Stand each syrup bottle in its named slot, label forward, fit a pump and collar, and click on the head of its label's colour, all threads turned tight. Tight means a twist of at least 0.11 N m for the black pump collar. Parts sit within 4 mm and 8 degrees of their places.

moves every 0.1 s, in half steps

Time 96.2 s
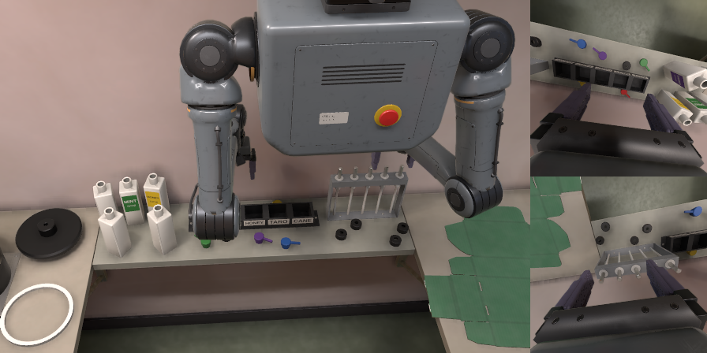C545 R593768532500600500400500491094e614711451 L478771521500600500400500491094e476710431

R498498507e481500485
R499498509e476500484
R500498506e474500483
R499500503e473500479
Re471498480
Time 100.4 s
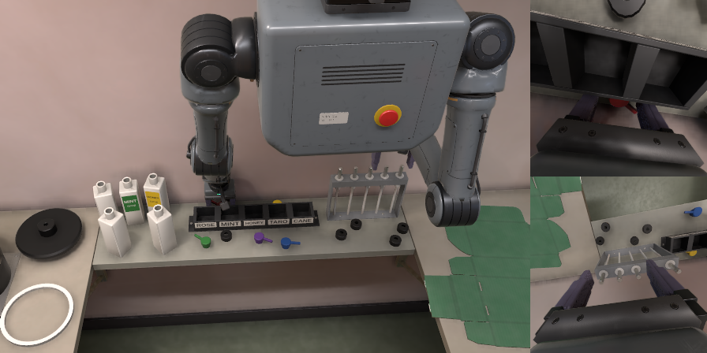C545 R593768532500600500400500491094e600710441 L464834549499598517400500493059e469711480

L500500500500500500460
L500500500500500500460
L500500500500500500463
hold
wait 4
L501502502
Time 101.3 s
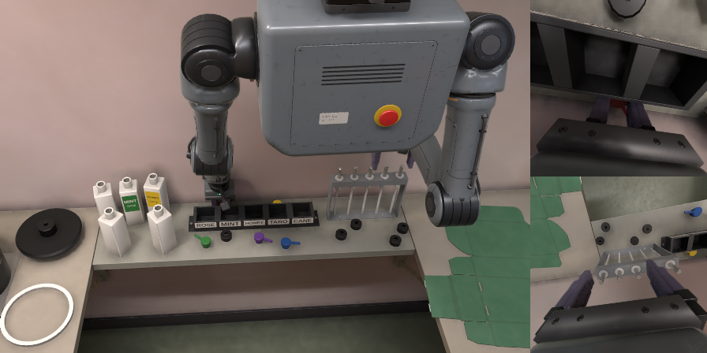C545 R593768532500600500400500491094e600710441 L464834549499598517400500493031e469711480

hold
hold
hold
L500482500
L500460500
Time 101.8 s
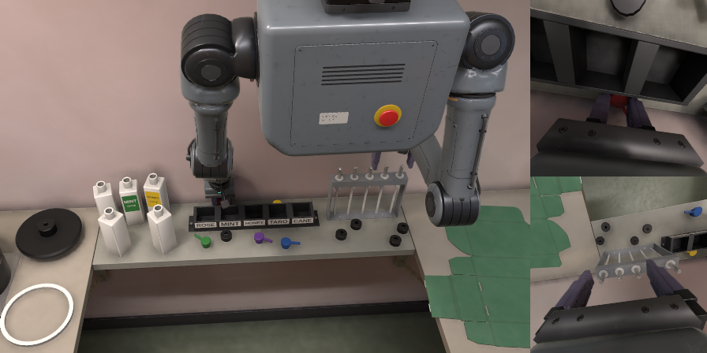C545 R593768532500600500400500491094e600710441 L464831550499598517400500493031e469712478

L499432496
L501406496
L503394489
L503392482
L502396472499504498500
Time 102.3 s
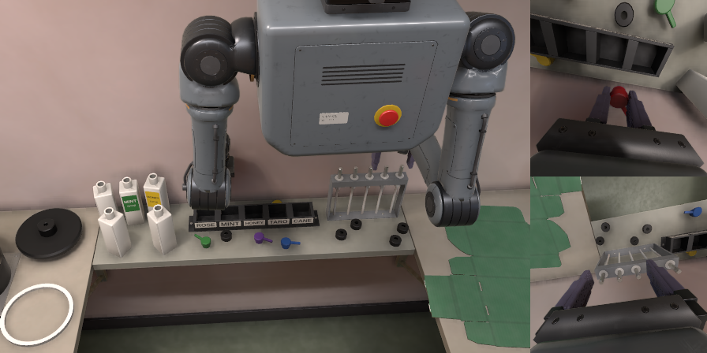C545 R593768532500600500400500491094e600710441 L465804546499598517400500493031e469714456

L503402463497510497500
L508412451494522495500
L511426442494532494500
L510452424492536494500
L510480411490536495500
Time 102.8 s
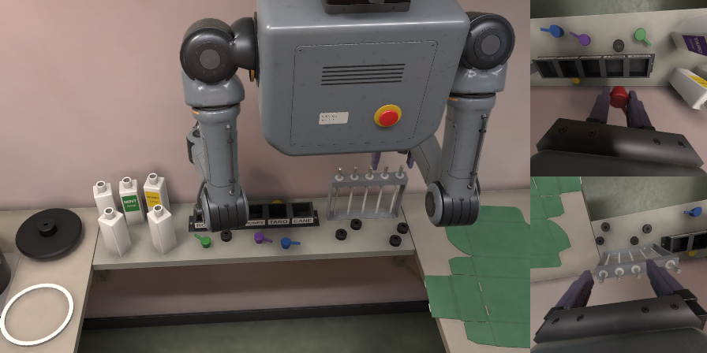C545 R593768532500600500400500491094e600710441 L467785530507599512402505519031e479712440

L511516413491536497500
L511546421491536497500
L507568433491536497500
L507580448491536497500
L505588461491536497500
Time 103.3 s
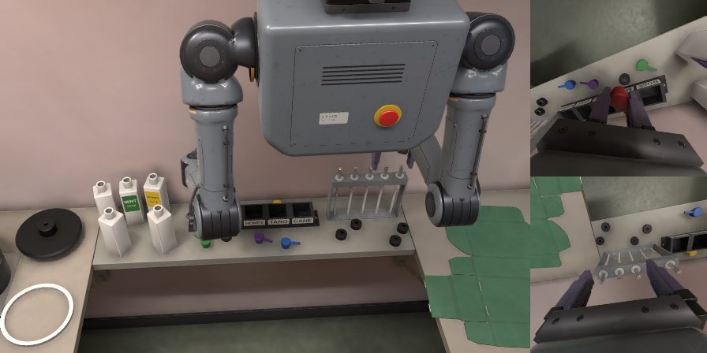C545 R593768531500600500400500491094e600710441 L469801511512599499414510550031e475710432

L504590472491536497500
L502592479491536499500
L501592483492534500500
L498582488492530500500
L498570494494532500500
